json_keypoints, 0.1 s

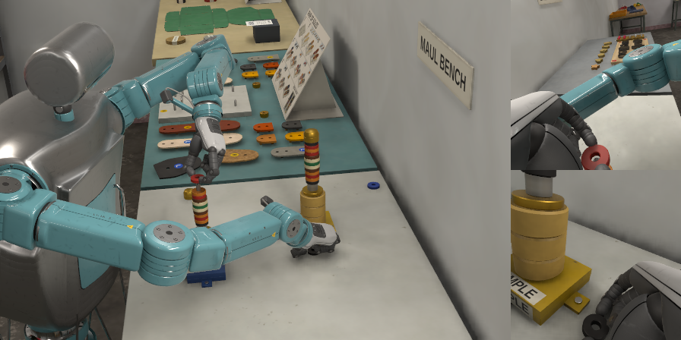R 598 150 -3, -24 44 -87, 87 49 1, 18, tips 17 22 106, 17 67 107, 6 43 74. L 374 34 221, -31 -39 -87, -77 64 -2, 14, tips 17 -26 107, 17 -66 108, 7 -45 64. Base. Camera 844 -1277 902, -23 87 -43, 97 23 -5
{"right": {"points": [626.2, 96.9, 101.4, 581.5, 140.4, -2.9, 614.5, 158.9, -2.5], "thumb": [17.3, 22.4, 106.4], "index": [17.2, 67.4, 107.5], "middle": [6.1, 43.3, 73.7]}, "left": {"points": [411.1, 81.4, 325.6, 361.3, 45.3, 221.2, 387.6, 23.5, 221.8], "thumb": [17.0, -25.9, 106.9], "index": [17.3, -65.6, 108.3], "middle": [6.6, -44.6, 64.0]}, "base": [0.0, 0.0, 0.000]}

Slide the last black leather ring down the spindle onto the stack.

{"right": {"points": [626.6, 96.9, 100.8, 584.4, 141.7, -3.5, 612.4, 157.4, -3.1], "thumb": [17.3, 26.4, 106.4], "index": [18.2, 62.4, 107.5], "middle": [5.8, 44.0, 73.2]}, "left": {"points": [411.1, 82.5, 313.5, 366.6, 41.7, 209.3, 382.0, 29.0, 209.7], "thumb": [16.3, -27.9, 105.2], "index": [18.0, -60.3, 106.2], "middle": [6.6, -44.6, 64.1]}}
